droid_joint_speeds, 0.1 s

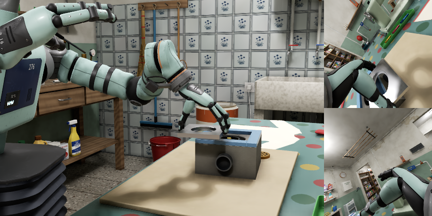R joints 16 39 58 125 -99 69 -154, 423 -399 353, 47 88 -3, 81 -42 42, 81, tips 13 -10 103, 18 89 104, 3 90 105. L joints 81 22 -45 93 72 -122 89, 590 -15 132, 6 14 -99, -97 26 -2, 81, tips 13 14 101, 17 -94 101, 3 -94 103. Torso joints 146. Camera 581 -894 326, -10 98 -16, 100 10 -1

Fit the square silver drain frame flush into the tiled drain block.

[0.00, 0.00, 0.00, 0.00, 0.00, 0.00, 0.00, 0.00, 0.000, 0.000, 0.000, 0.000, 0.000, 0.000, 0.000, 0.000, 0.000, -0.05, 0.30, 0.14, -0.22, -0.24, 0.49, -0.66, 0.00, 0.000, 0.000, 0.000, 0.000, 0.000, 0.000, 0.000, 0.000, 0.000, 0.000]
